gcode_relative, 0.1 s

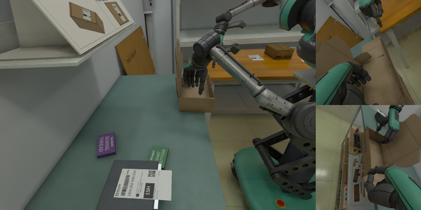R 395 -270 888, -2 -4 -100, 52 85 -5, 0, tips 33 78 94, 29 109 121, 5 40 64, -10 37 59, -21 37 55. L 517 15 880, -1 0 -100, -18 98 0, 52, tips 15 -13 124, 21 -80 125, 4 -81 125, -13 -81 122, -27 -83 109. Base. Camera 604 647 1201, 11 -84 -54, -99 -9 -7

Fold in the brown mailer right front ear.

T2 G91 G1 X0.0 Y-0.4 Z-13.1 A0.0 B0.0 C0.0 S52.5
